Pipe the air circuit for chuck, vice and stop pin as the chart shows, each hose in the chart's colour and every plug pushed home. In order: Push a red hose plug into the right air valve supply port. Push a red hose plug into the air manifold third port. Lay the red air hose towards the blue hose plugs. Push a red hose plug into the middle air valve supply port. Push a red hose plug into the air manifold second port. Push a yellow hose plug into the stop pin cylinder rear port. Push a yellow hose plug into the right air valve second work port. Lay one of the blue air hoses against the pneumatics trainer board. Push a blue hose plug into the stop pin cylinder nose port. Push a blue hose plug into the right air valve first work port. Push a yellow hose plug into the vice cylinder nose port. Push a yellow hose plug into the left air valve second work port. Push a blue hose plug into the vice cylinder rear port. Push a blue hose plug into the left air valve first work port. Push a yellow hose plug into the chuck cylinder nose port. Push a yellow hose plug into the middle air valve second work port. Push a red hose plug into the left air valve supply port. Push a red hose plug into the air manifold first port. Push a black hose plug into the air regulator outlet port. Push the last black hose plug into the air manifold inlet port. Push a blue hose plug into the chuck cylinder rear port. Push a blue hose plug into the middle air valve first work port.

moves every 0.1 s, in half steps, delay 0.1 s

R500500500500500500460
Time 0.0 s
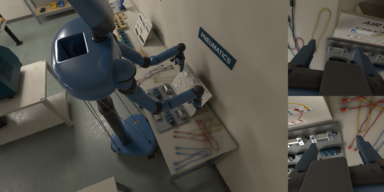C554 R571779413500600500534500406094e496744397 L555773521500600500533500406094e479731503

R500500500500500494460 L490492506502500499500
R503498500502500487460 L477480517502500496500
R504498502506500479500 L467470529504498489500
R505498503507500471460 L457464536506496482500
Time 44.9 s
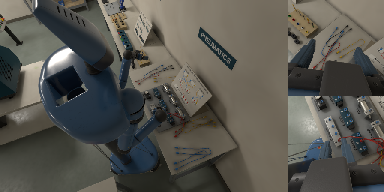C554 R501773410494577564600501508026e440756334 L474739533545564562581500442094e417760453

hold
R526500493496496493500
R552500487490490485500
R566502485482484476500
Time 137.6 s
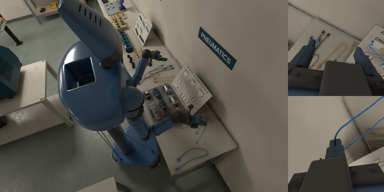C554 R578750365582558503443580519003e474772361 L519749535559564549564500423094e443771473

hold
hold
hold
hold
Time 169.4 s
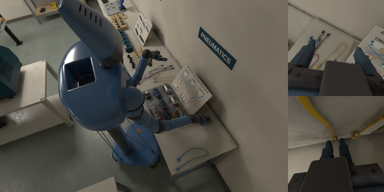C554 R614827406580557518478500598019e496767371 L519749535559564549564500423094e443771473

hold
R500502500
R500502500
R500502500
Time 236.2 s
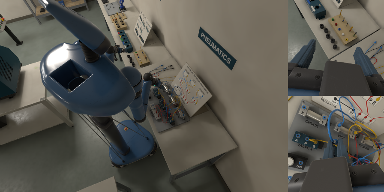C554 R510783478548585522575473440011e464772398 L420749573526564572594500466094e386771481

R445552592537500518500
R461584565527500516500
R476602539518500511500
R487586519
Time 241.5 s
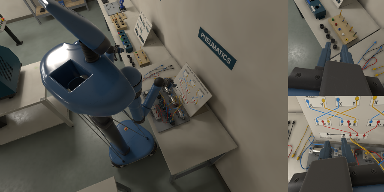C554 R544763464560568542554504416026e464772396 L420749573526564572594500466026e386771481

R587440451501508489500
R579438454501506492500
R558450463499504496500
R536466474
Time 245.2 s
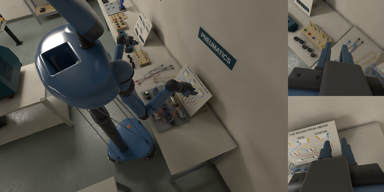C554 R567728409575564516521500402026e471750389 L467728568547564560579500438026e407751490

B506507427
B506507424
B506508421
B507509420
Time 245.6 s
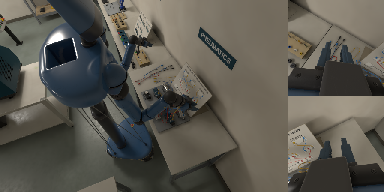C554 R561729377576565498497500400026e463750380 L501729554560564548562500422026e424751493

B507508420
B507508420
B507508420
B507508422
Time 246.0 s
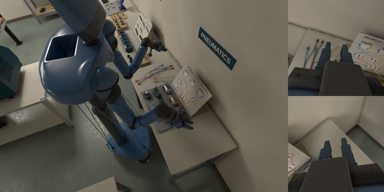C554 R546729345574564479473500404026e452750372 L532729532570564531541500409026e443751491

B506507424
B506507428
B506507431
B505507436
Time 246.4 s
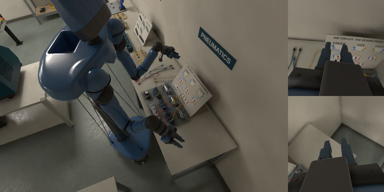C554 R526729320567564463452500412026e441750368 L555728505575564515519500402026e459751486

B504506441
B504505448
B504505453
B503505460
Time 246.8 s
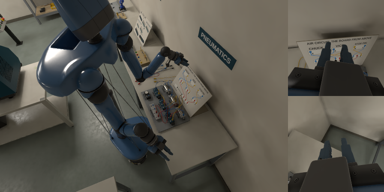C554 R508729305560564452438500422026e431750366 L567728482577564502502500400026e469751480

B503504467
B502502474
B502501482
B501501490
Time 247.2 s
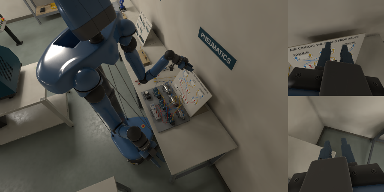C554 R498729299556564448431500427026e427750366 L572729471577564495494500400026e474751476

hold
hold
hold
hold
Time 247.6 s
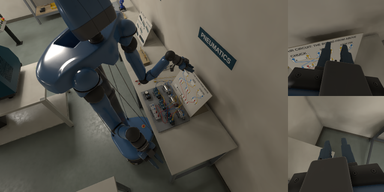C554 R497729298555564447431500428026e427750366 L573728470577564495493500400026e474751476

hold
hold
L491512523504498505500
L486526551506496510500
L490544577511494519500
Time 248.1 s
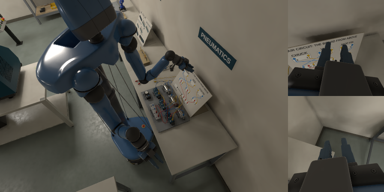C554 R498729298555565447431500428026e427750366 L571730473575566497494502400026e473751477

L495560596516490525500
L500568598519488531500
L498574596517490535500
L492578592516490537500
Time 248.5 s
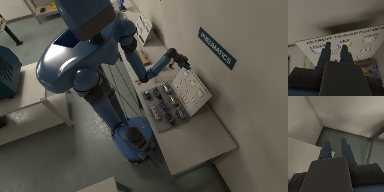C554 R497728298555564447431500428026e427750366 L570744494559580510500513401026e477750480

L483580588515490539500
L474580583512490542500
L467582578508490543500
L458586571505492543500
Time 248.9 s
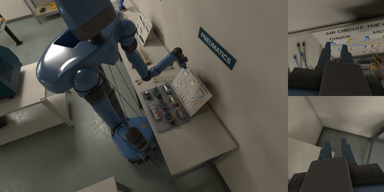C554 R497729298555564447431500428026e427750366 L566762513531593521501522402026e481749484

L448586563504494541500
L441586554501494541500
L434586546498494541500
L428584538495496541500
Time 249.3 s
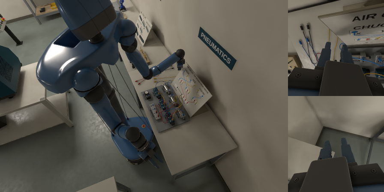C554 R498729298555564447431500428026e427750366 L554782526499597522498522403026e482748487

L421580531494496539500
L417576523494496539500
L412574517491496539500
L408572510490496538500
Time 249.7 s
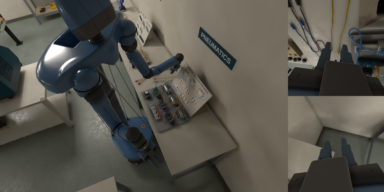C554 R497728298555564447431500428026e427750366 L535800532468593517495516401026e481748489

L405570503489498536500
L403564494487498534500
L406558489488496532500
L429542487491496523500
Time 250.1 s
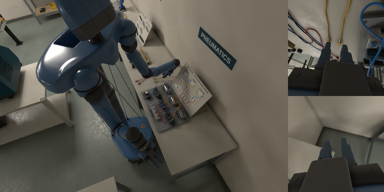C554 R498729298555564447431500428026e427750366 L514816532444582507495505400026e479749490

L454526489495498515500
L479512494
L496504498498500501500
hold
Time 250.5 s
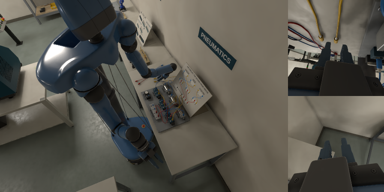C554 R497728298555564447431500428026e427750366 L505821530436577503496500400026e479749490

hold
L480514501500492500496
L463528503500488500500
L464530502500492500500
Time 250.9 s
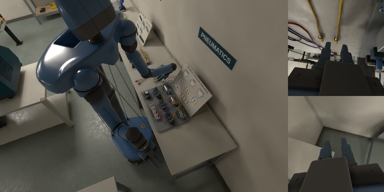C554 R498729298555565447431500428026e427750366 L502823530436577500500500400026e477749490

L474524501
L484518500
L492512499
L497506500
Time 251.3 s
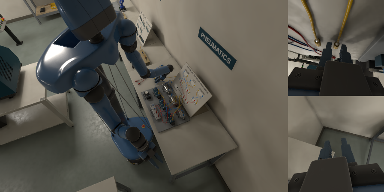C554 R497728298555564447431500428026e427750366 L497828530436577498502500400022e476749490

hold
hold
L500502500500500500478
hold
hold
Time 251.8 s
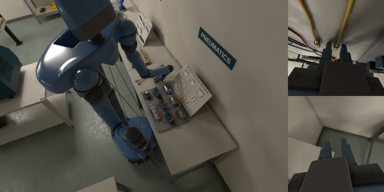C554 R497729298555564447431500428026e427750366 L497829530436576498502500400021e476749490

hold
hold
hold
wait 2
L500486500504498499500
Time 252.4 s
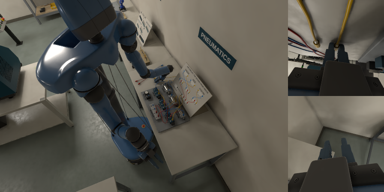C554 R497729298555564447431500428026e427750366 L497829530436576498502500400012e476749490

L502468499510496497500
L508454491518492493500
L513448481528488489500
L519454473537484484500
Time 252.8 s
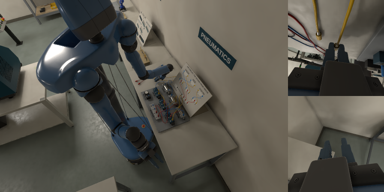C554 R498728298555564447431500428026e427750366 L499821529439579504507510401012e469751484

L524464469540482479500
L527474467542480475500
L527480467542478475500
L529482467538478473500
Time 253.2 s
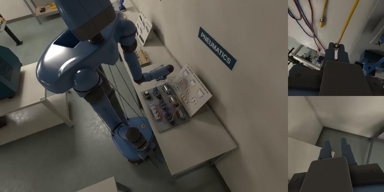C554 R497729298555564447431500428026e427750366 L504814522451584522525538411012e459752478

L531484466536478469500
L528484465535478467500
L528484462532478467500
L528482462533478464500
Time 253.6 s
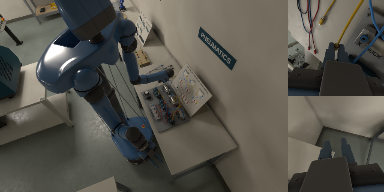C554 R497728298555564447431500428026e427750366 L511810514465585539549552430012e452752476

L530482464531480463500
L533482464527480461500
L531484463526480459500
L530482464525480458500
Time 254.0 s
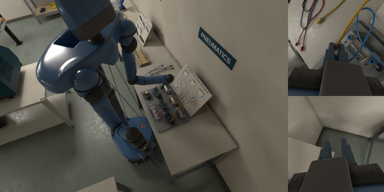C554 R497729298555564447431500428026e427750366 L518806506482581555574548453012e449752478

L530482464522480458500
L530484464519482455500
L530488464518484453500
L530496464518484453500
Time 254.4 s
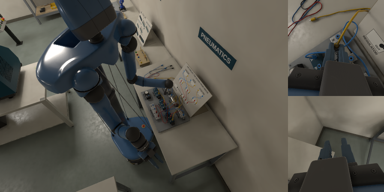C554 R497729298555564447431500428026e427750366 L525802498500574567592527471012e448752480

L528504465516486454500
L520518477510490468500
L511528488503494482500
L505520496
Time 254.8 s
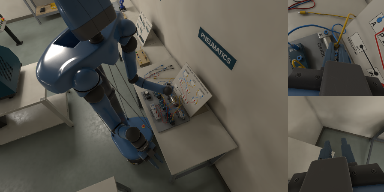C554 R497729298555565447431500428026e427750366 L530805491512565575598502482012e451752480

hold
hold
L497500500
L497502500
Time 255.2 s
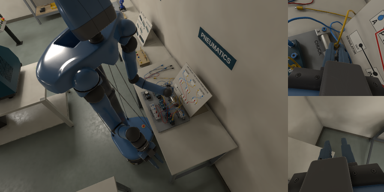C554 R497728298555564447431500428026e427750366 L530806491513565575598500482012e451752480

L499516498
L499528498
L500526500
L500520500
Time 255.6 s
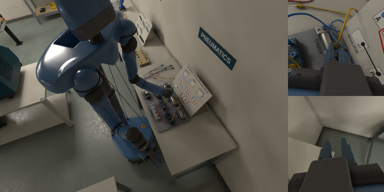C554 R497729298555564447431500428026e427750366 L530811491513564575598500483012e452752479

L500518500
L500516500
L498518501500500500500
L498522501
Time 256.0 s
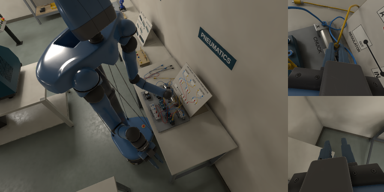C554 R497728298555564447431500428026e427750366 L530814491513564576598500483012e453752479

L498526501
L498528501
L498522501
hold
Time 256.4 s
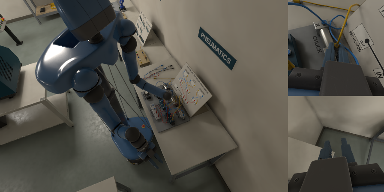C554 R497728298556564447431500428026e427750366 L530815491514562577598499483012e455752478

hold
hold
L498512501493500504514
L497504503
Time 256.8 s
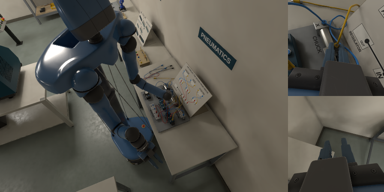C554 R497729298555564447431500428026e427750366 L530815491514562577598499483012e454752478

L498502501
hold
L498500501
hold
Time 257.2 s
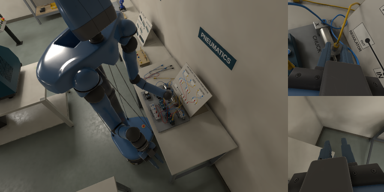C554 R498729298555565447431500428026e427751366 L530816491513564575598500483026e454752479

hold
hold
hold
L504478486501502502500
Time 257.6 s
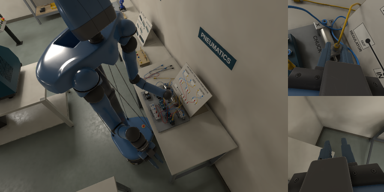C554 R497728298555564447431500428026e427750366 L530815491513565575598500483026e453752479

L511450470504504502500
L524422464508510506500
L538404467510514512500
L551396483513516521500
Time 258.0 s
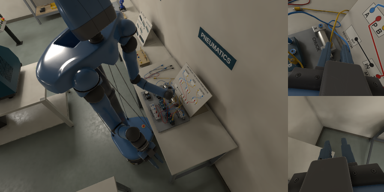C554 R497728298555564447431500428026e427750366 L535799484516561577597506475026e457752477

L554398504515518529500
L550410531516516537500
L543424556515512542500
L526442580512508548500
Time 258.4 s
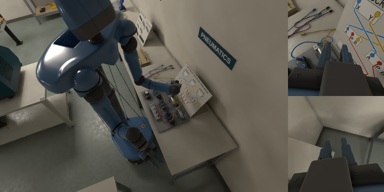C554 R498729298555565447431500428026e427750366 L546779490509557582587534466026e467752473

L510460594507504554500
L492480602500500555500
L479496605496498554500
L466510605490496553500
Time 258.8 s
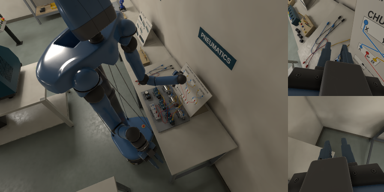C554 R497729298555564447431500428026e427750366 L545774512487556582566567464026e474751475

L458520602485496553500
L447530595478496551500
L441538588474496549500
L437544580470496544500
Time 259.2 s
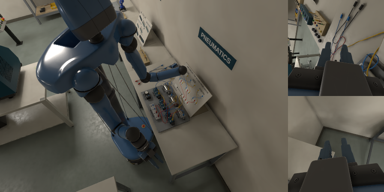C554 R498729298555564447431500428026e427750366 L534780533462559571537580453026e477750480

L434548570464496541500
L434552559460498539500
L438556548456498535500
L445558537455500531500
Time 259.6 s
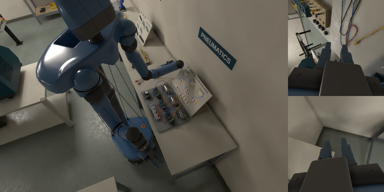C554 R497728298555564447431500428026e427750366 L520791547442564551516570430026e480749486

L451560526452502528500
L461560513450502522500
L470558502450502519500
L477556491449504517500
